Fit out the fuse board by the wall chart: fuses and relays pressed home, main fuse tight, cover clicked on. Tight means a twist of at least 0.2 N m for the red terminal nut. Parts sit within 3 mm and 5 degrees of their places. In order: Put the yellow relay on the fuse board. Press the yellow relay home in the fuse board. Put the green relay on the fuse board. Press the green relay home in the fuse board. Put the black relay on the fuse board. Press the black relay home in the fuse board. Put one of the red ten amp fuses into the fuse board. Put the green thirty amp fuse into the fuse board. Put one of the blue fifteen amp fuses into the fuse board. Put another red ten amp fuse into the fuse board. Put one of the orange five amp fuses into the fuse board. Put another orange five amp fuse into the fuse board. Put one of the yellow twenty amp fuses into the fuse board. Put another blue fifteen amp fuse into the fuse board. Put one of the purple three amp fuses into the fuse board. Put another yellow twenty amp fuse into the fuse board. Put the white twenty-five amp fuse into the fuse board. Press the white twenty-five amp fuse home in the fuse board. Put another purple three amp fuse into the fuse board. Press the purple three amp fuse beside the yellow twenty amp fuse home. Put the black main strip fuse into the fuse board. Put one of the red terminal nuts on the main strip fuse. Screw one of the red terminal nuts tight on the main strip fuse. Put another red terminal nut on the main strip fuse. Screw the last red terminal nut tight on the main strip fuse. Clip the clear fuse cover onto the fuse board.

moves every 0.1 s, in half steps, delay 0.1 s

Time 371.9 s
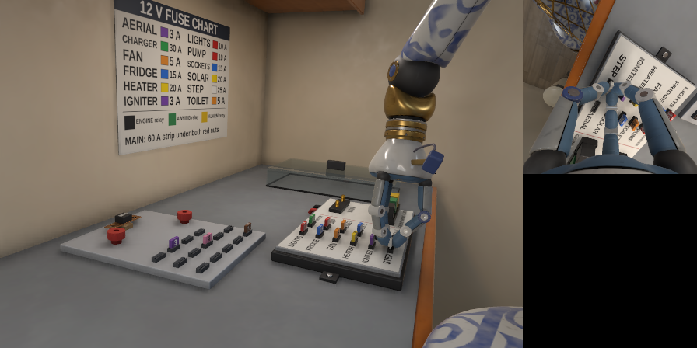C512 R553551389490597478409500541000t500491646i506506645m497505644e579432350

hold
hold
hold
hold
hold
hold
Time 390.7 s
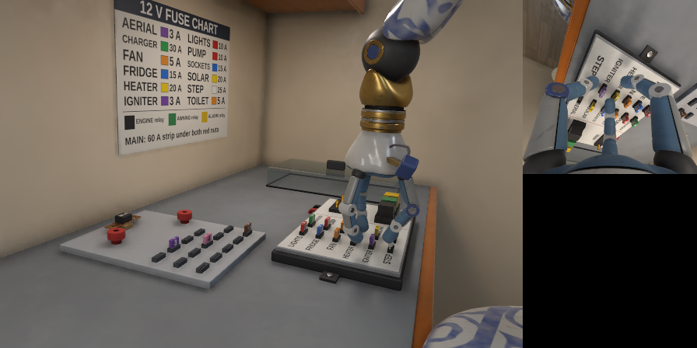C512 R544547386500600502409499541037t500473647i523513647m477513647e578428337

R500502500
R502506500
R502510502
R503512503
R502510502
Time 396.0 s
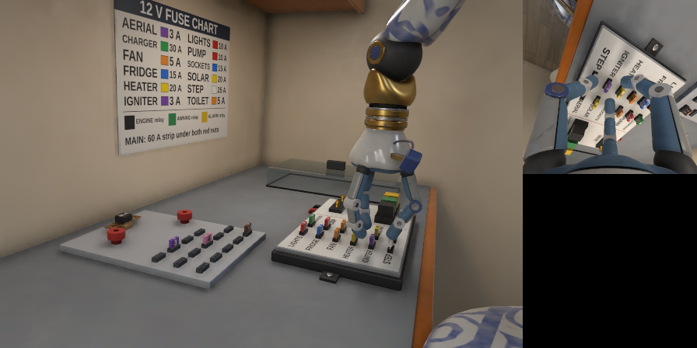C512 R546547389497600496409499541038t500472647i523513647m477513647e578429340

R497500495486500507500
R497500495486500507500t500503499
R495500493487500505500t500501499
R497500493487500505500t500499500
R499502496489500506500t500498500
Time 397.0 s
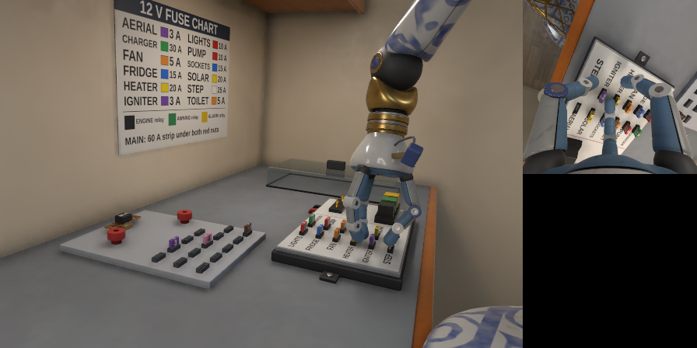C512 R545549387489597478409499541037t500473646i523513647m477513647e577431348

hold
R501500504
R501502506m500501500
R503502507
R503500505
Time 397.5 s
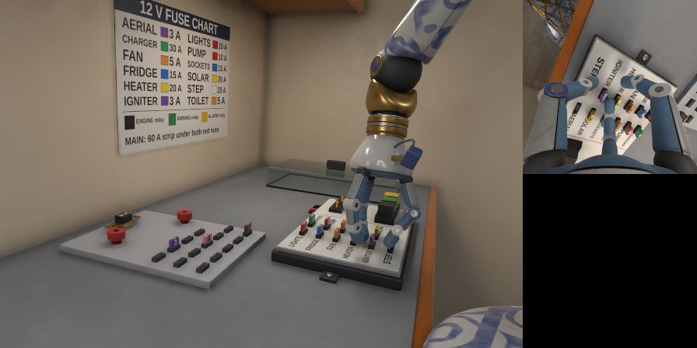C512 R545549388489597478409499541037t500473646i523513647m477513646e577432349

R503498505
R503500507
R503500507
R504500509t500500501
R504500509t500499501
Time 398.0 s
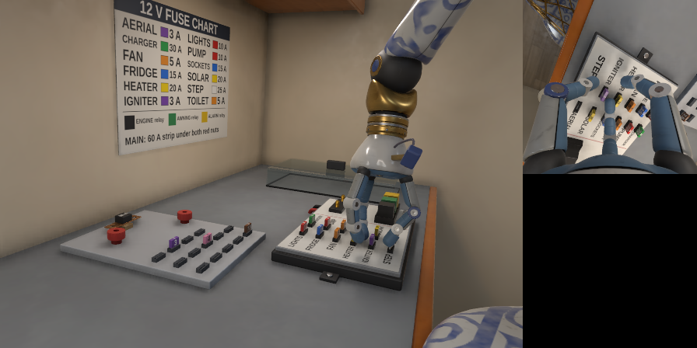C512 R545549388489597478409499541037t500474646i523513647m477513646e577432350

R506500511
Rt500498501
Rt500497501
hold
hold
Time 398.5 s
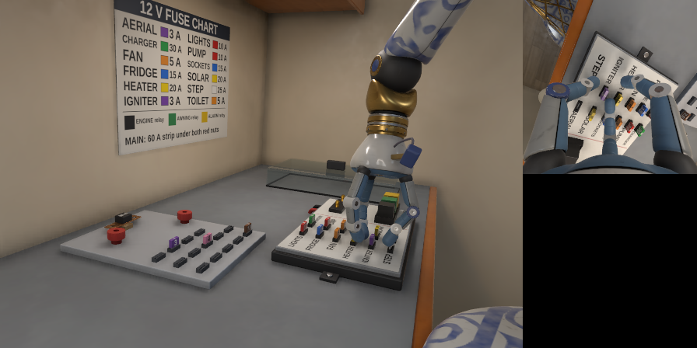C512 R545549389489597477409499542037t500474647i523513647m477513646e577432350

Rt500497500
hold
Rt500497500
hold
Rt500497501
R507500508t500496501
R507502506
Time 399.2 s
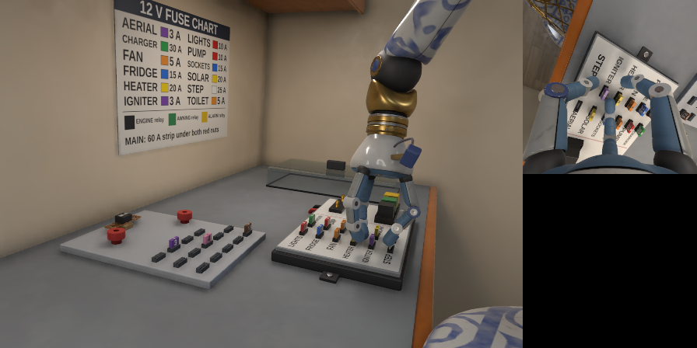C512 R545549389489597477409499542037t500474646i523513647m477513646e577432350

hold
R507502506
R507502508
R508502510t500495502
R508502512t500494502
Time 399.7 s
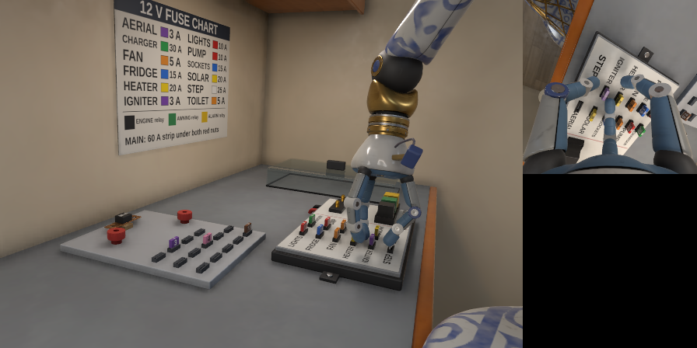C512 R545549388489597477409499542036t500475646i523513647m477513646e577432350

R509502514
R509502514
R511502517t500493502
R512502519
R512502521
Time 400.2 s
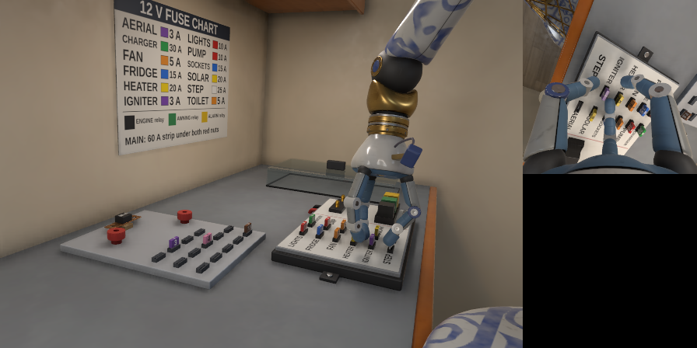C512 R545549389489597477410500543037t500474646i523513647m477513646e577432350

R514502521t500492502
R513502523
R515502526
hold
R517502526t500492502
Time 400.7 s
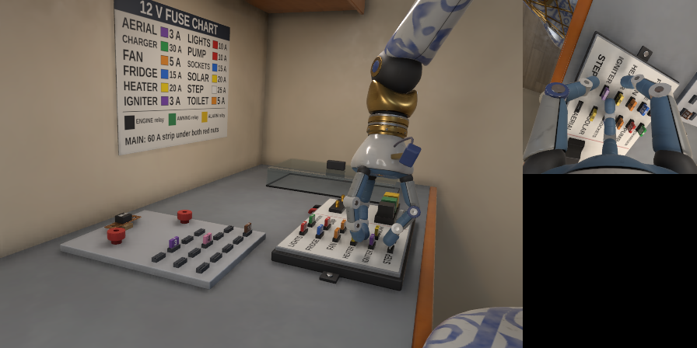C512 R545549389488596476410500544037t500474646i523513647m477513646e577432351

hold
hold
Rt500491502
hold
hold
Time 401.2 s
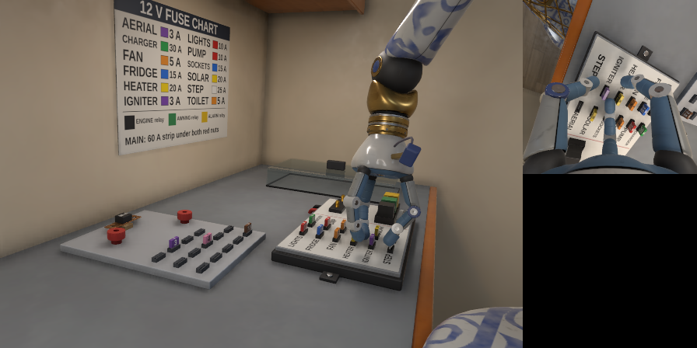C512 R545549389488596476410500544037t500474647i523513647m477513646e577433351

Rt500491502
hold
R517502528
Rt500490502
R516500530
hold
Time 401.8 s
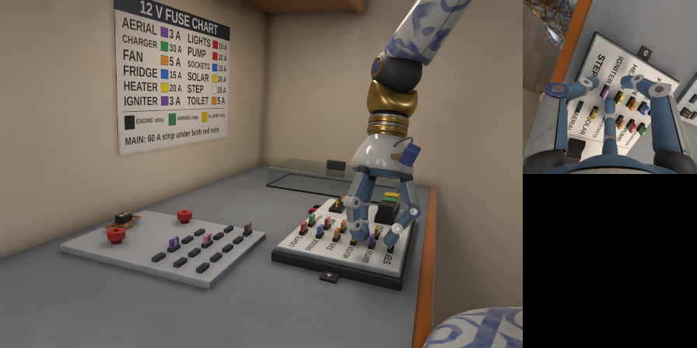C512 R545549389488596476410500544037t500474647i523513647m477513646e577433351

R518500530
R518500532
hold
Rt500492501
hold
Rt500493501
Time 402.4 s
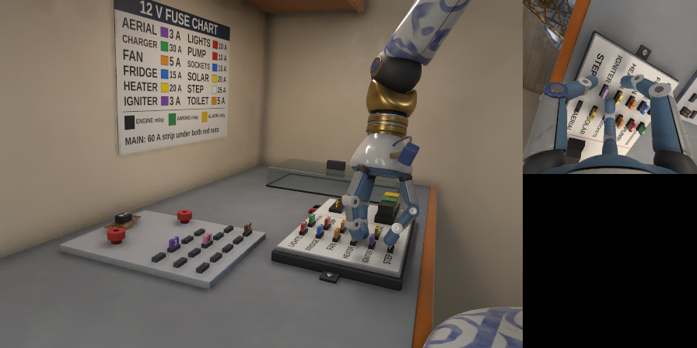C512 R545549389488596475411500545038t500472647i523513647m477513646e577433352

hold
hold
Rt500494501
hold
hold
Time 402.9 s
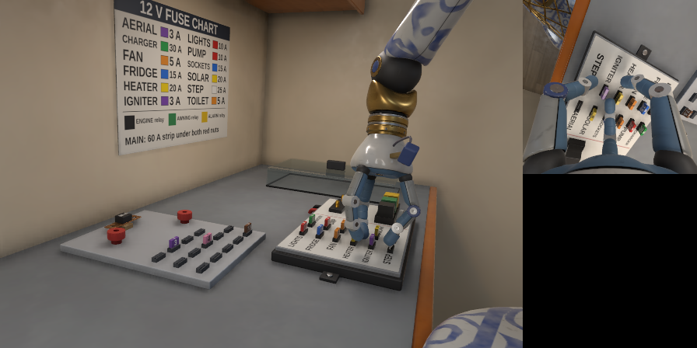C512 R545549389488596475411500545038t500472647i523513647m477513646e577433352

hold
Rt500495501
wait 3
Rt500495501
hold
Rt500496501
hold
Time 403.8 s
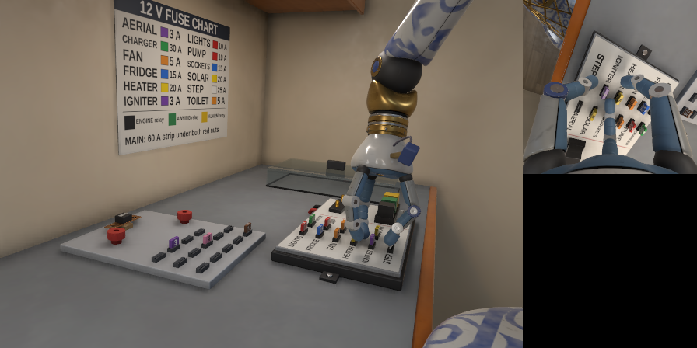C512 R545549389488596475411500545038t500472647i523513647m477513646e577433352

hold
hold
Rt500496501
hold
Rt500497500
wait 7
Rt500498501
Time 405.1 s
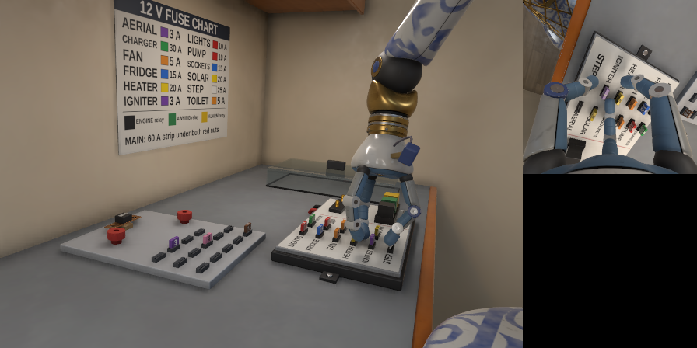C512 R545549389488596475411500545038t500472647i523513647m477513646e577433352

hold
hold
hold
Rt500498500
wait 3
Rt500498500
hold
hold
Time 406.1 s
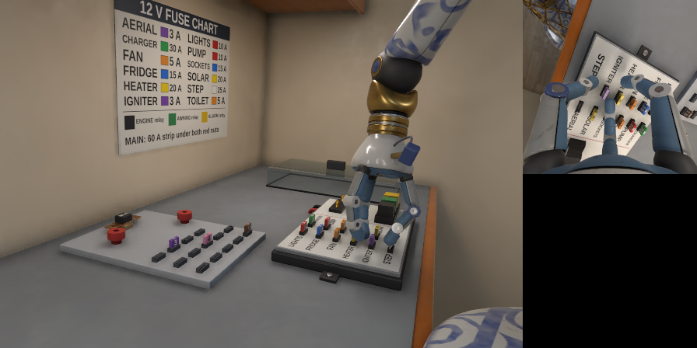C512 R545549389488596475411500545038t500473647i523513647m477513646e577433352

hold
hold
hold
Rt500498500
hold
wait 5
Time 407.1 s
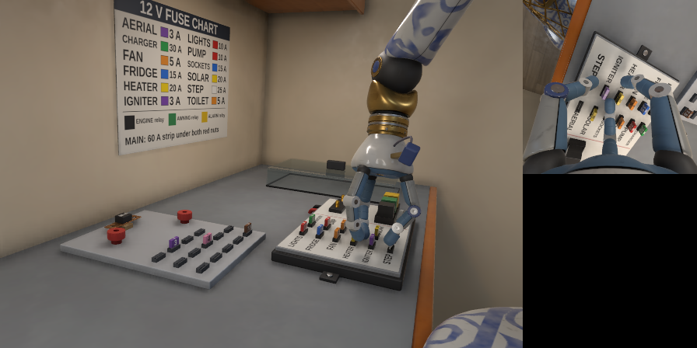C512 R545549389488596475411500545038t500473647i523513647m477513646e577433352

hold
hold
hold
Rt500499500
hold
hold
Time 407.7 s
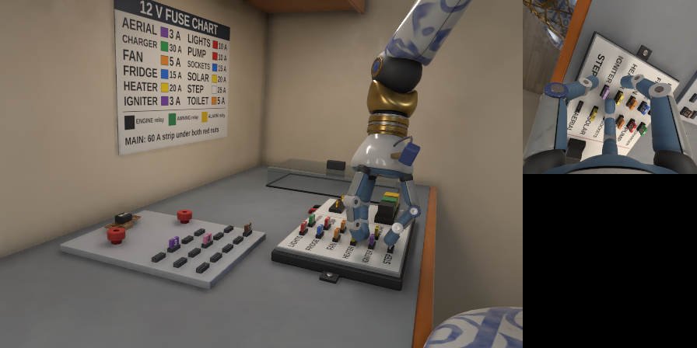C512 R545549389488596475411500545038t500473647i523513647m477513646e577433352

hold
hold
hold
hold
hold
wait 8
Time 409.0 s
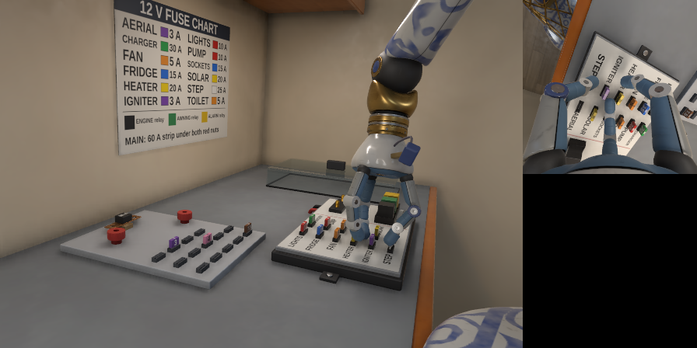C512 R545549389488596475411500545038t500473647i523513647m477513646e577433352

hold
hold
Rt500499499
hold
hold
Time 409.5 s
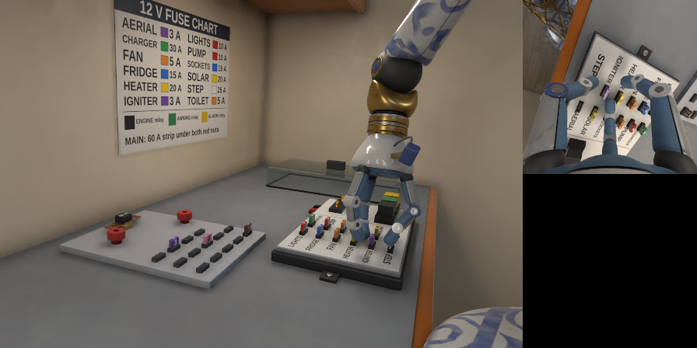C512 R545549389488596475411500545038t500473646i523513647m477513646e577433352

Rt500499500
hold
hold
hold
hold
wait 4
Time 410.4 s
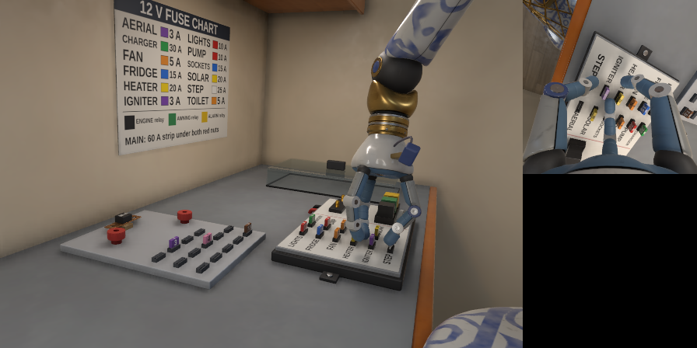C512 R545549389488596475411500545038t500473646i523513647m477513646e577433352

hold
Rt500500501
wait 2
Rt500499500
hold
Rt500499499
hold
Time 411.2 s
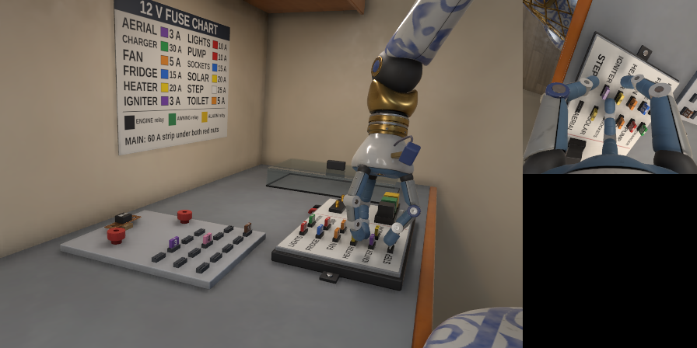C512 R546549389488596475411500545037t500473647i523513647m477513646e577433352

hold
hold
hold
hold
hold
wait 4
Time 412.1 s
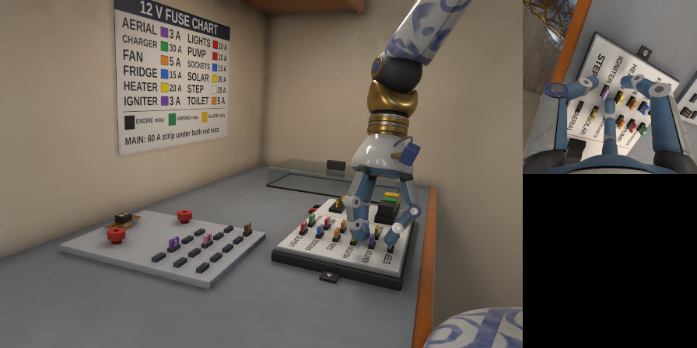C512 R545549389488596475411500545037t500473646i523513647m477513646e577433352

hold
hold
hold
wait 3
Rt500499500
hold
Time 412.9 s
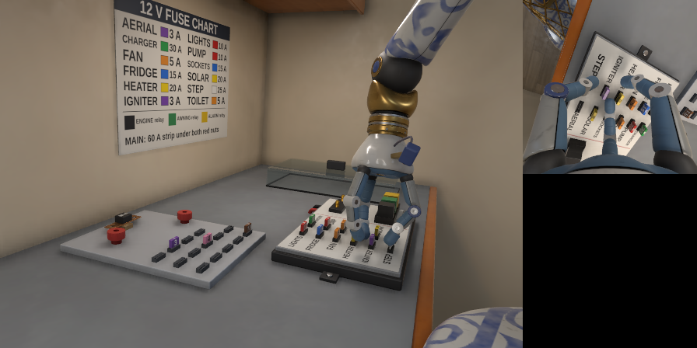C512 R545549389488596475411500545037t500473646i523513647m477513646e577433352

hold
hold
hold
hold
hold
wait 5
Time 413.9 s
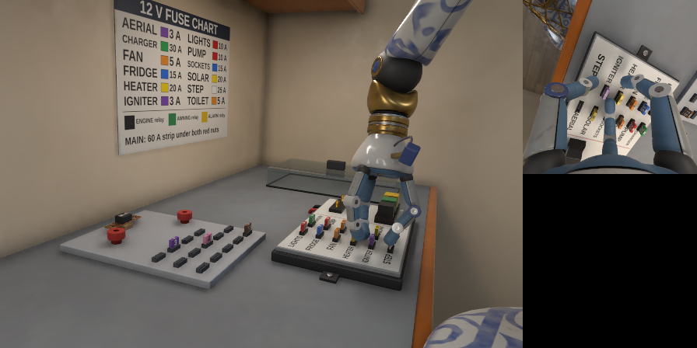C512 R545549389488596475411500545037t500473646i523513647m477513646e577433352

hold
hold
hold
hold
hold
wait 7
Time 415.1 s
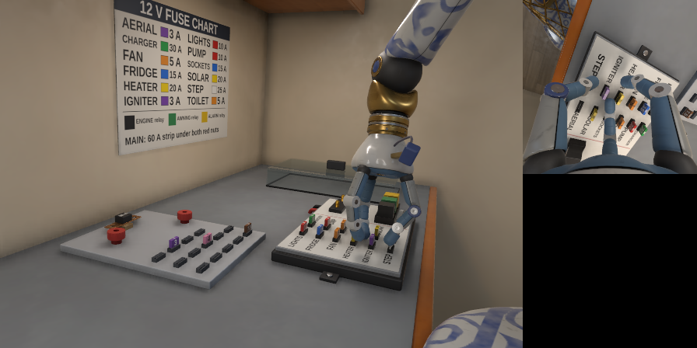C512 R545549389488596475411500545037t500473646i523513647m477513646e577433352

hold
hold
hold
hold
hold
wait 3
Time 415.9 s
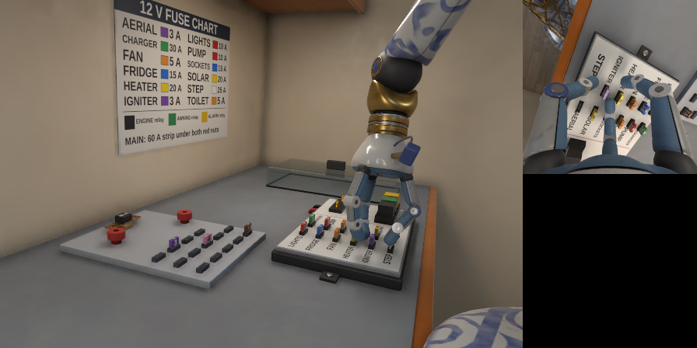C512 R545549389488596475411500545037t500473646i523513647m477513646e577433352

R517498534
Rt500500501
hold
hold
hold
Rt500499499
hold
hold
Rt500499499
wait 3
Rt500499500
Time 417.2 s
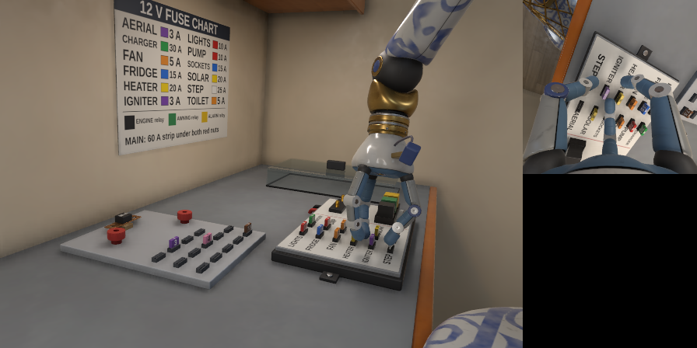C512 R546549389488596475411500545037t500473646i523513647m477513646e577433351

hold
hold
hold
hold
hold
hold
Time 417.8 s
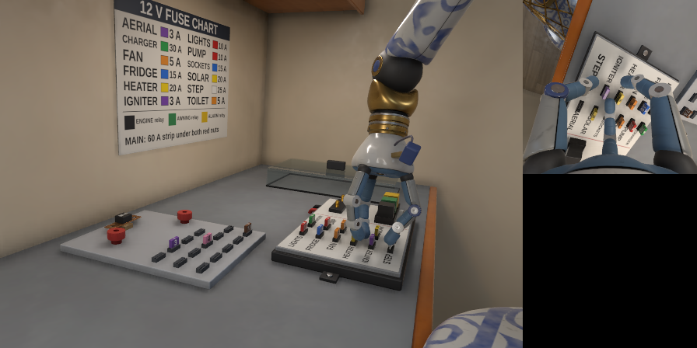C512 R546549389488596475411500545037t500473647i523513647m477513646e577433351

hold
hold
hold
hold
hold
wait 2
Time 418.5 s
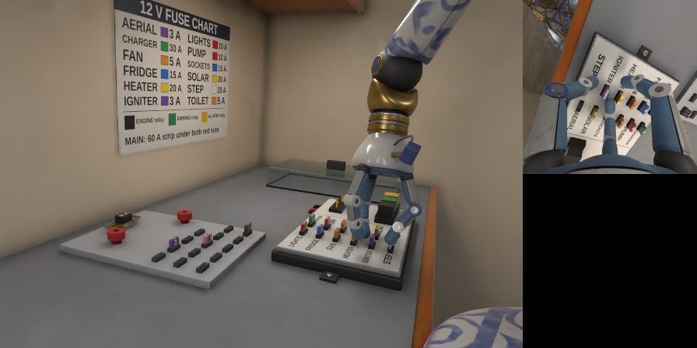C512 R546549389488596476411500545038t500473647i523513647m477513646e577433351

hold
hold
hold
hold
hold
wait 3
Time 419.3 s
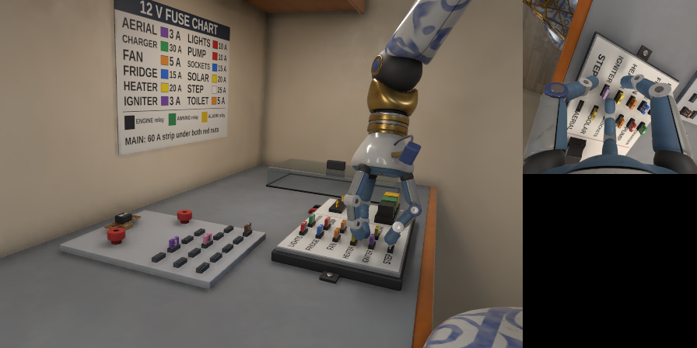C512 R546549389488596476411500545038t500473647i523513647m477513646e577433351

hold
hold
hold
hold
hold
Rt500500499
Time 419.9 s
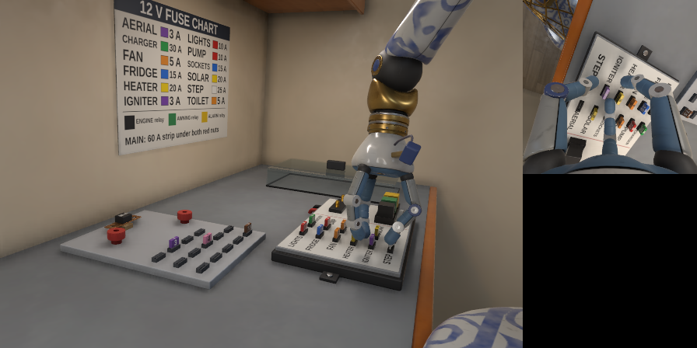C512 R546549389488596476411500545038t500473647i523513647m477513646e577433351

hold
hold
hold
Rt500500501
hold
hold
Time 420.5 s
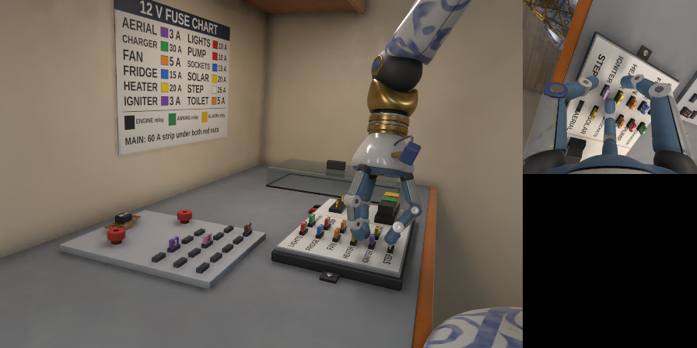C512 R546549389488596476411500545038t500473646i523513647m477513646e577433351

hold
Rt500500499
hold
hold
hold
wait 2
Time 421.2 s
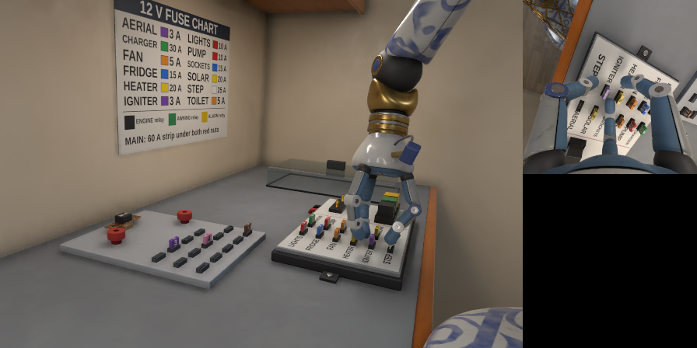C512 R546549389488596475410500545038t500473647i523513647m477513646e577433351

hold
hold
hold
hold
hold
hold
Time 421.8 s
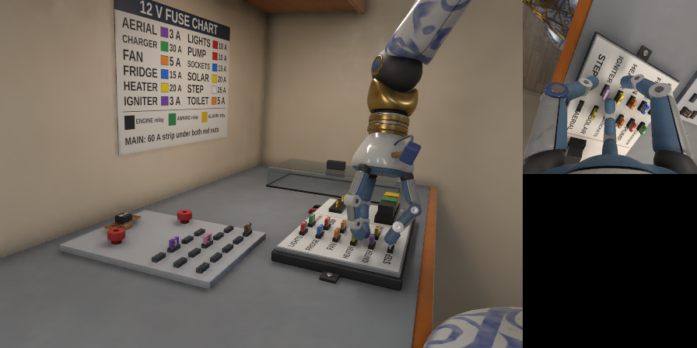C512 R546549389488596475410500545038t500473647i523513647m477513646e577433351

hold
hold
hold
hold
hold
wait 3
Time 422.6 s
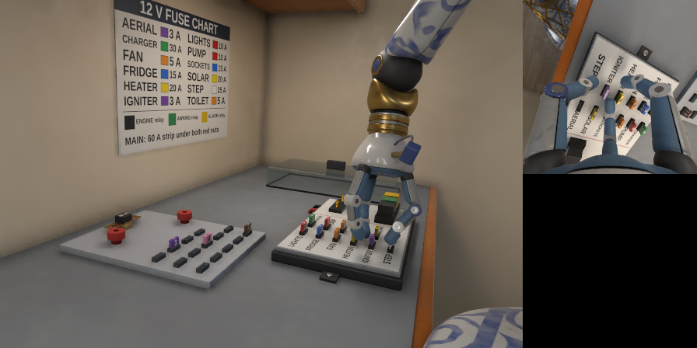C512 R546549389488596476410500545038t500473647i523513647m477513646e577433351

hold
hold
hold
hold
hold
hold
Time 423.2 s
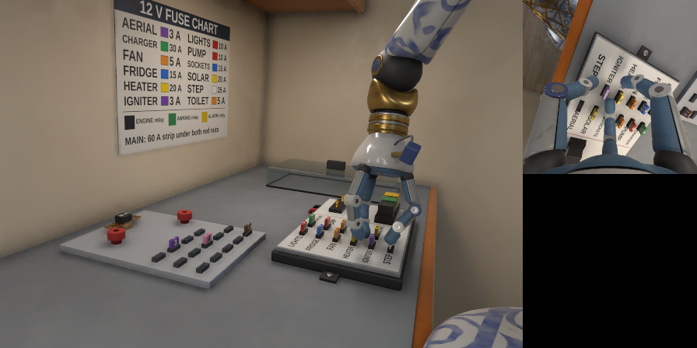C512 R546549389488596476410500545038t500473647i523513647m477513646e577433351

hold
hold
hold
hold
hold
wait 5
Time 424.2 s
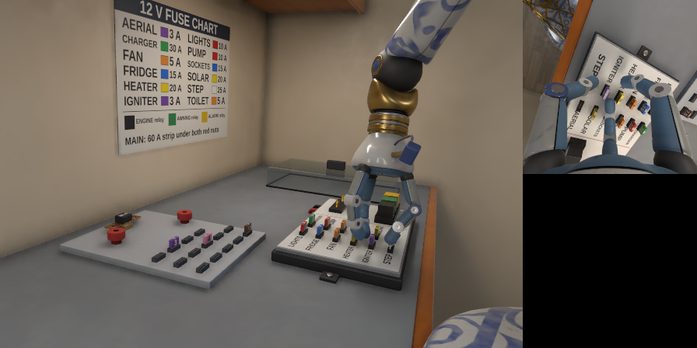C512 R546549389488596476410500545038t500473647i523513647m477513646e577433351

hold
hold
hold
hold
hold
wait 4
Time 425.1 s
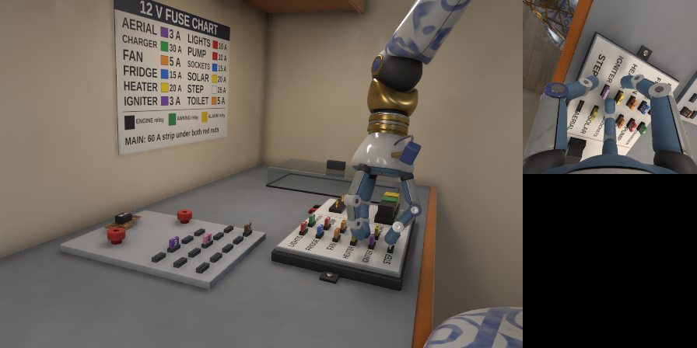C512 R546549389488596475410500545038t500473647i523513647m477513646e577433351

hold
hold
hold
hold
hold
hold
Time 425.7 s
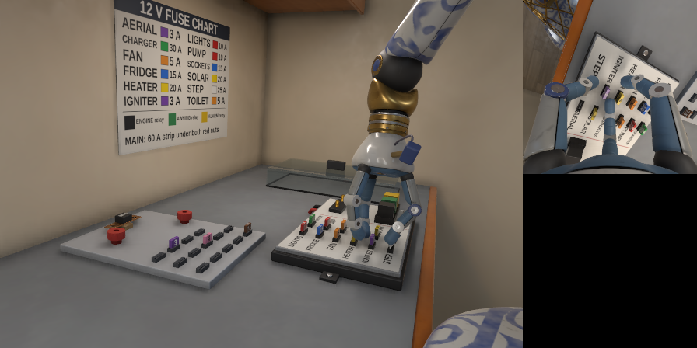C512 R546549389488596475410500545038t500473647i523513647m477513646e577433351

hold
hold
hold
hold
hold
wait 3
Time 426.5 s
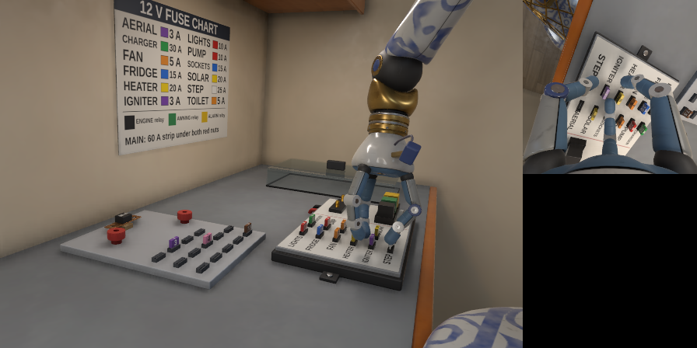C512 R546549389488596475410500545038t500473647i523513647m477513646e577433351

hold
hold
hold
hold
hold
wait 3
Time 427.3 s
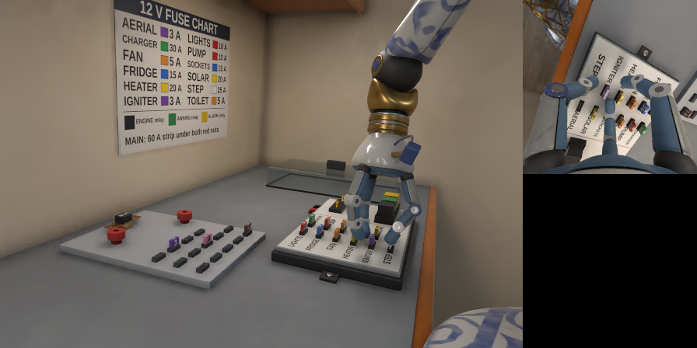C512 R546549389488596475410500545038t500473647i523513647m477513646e577433351

hold
hold
hold
hold
hold
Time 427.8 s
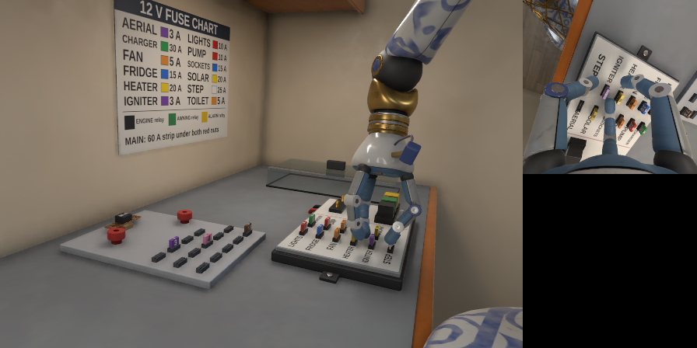C512 R546549389488596475410500545038t500473647i523513647m477513646e577433351

hold
hold
hold
hold
hold
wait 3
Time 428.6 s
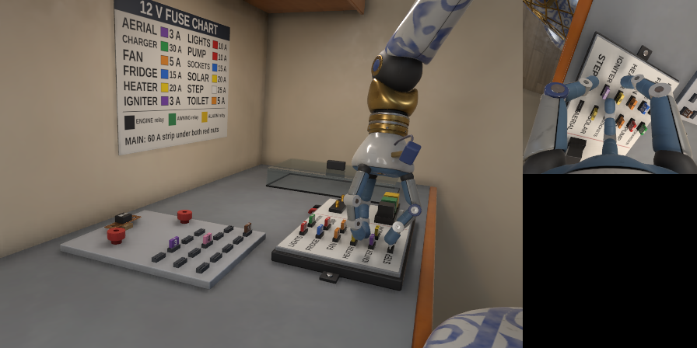C512 R546549389488596475410500545038t500473647i523513647m477513646e577433351

hold
hold
hold
hold
hold
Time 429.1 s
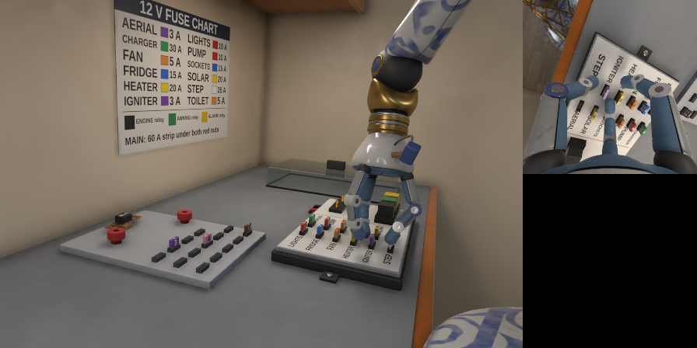C512 R546549389488596475410500545038t500473647i523513647m477513646e577433351

hold
hold
hold
hold
hold
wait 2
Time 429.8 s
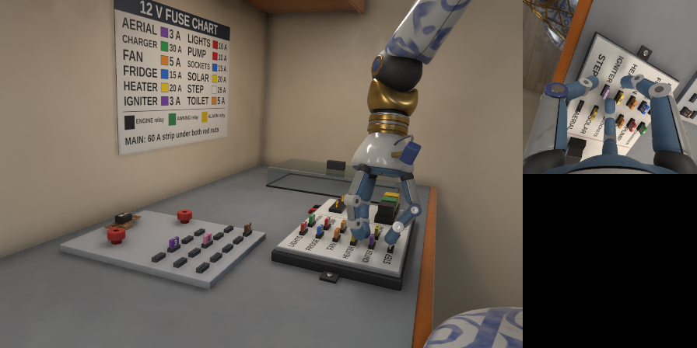C512 R546549389488596475410500545038t500473647i523513647m477513646e577433351

hold
hold
hold
hold
hold
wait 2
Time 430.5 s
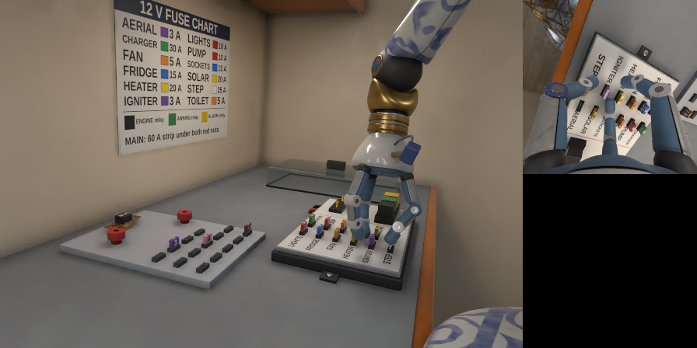C512 R546549389488596475410500545038t500473647i523513647m477513646e577433351

hold
hold
hold
hold
hold
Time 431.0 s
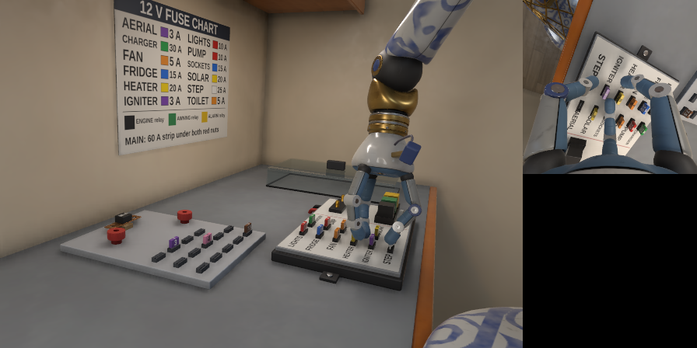C512 R546549389488596475410500545038t500473647i523513647m477513646e577433351

hold
hold
hold
hold
hold
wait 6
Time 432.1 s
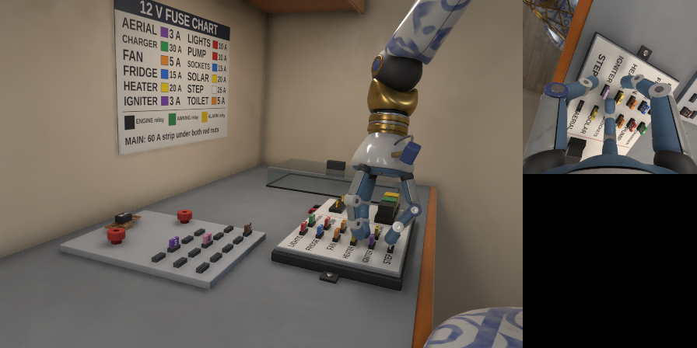C512 R546549389488596475410500545038t500473647i523513647m477513646e577433351

hold
hold
hold
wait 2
Rt500501500
hold
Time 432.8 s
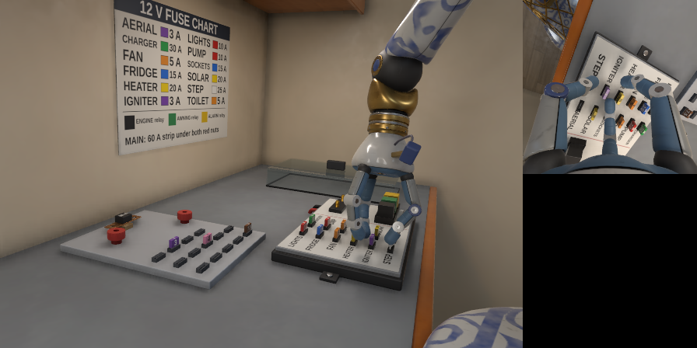C512 R546549389488596475410500545038t500473647i523513647m477513646e577433351

hold
hold
hold
hold
hold
